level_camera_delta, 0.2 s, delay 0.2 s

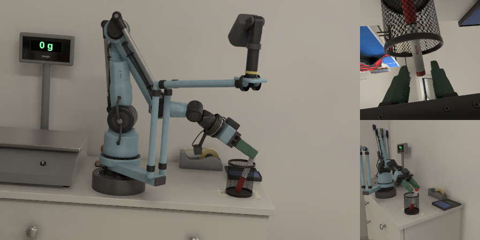R 237 386 1688, 81 54 22, -27 0 96, 38. Camera 519, 1 18 98, 100 -8 0

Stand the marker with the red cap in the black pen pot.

R470454492
